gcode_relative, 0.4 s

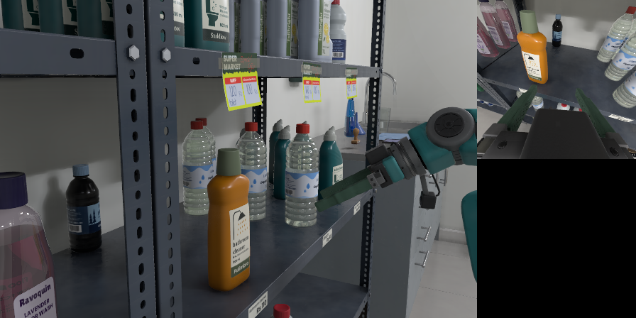R 277 -88 1012, 84 20 -51, 22 -98 -2, 80. Camera 43 653 1224, 48 -86 -18, -87 -49 0

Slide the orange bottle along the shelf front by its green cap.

G91 G1 X6.1 Y29.5 Z37.3 A0.3 B-7.6 C1.8 S80.0
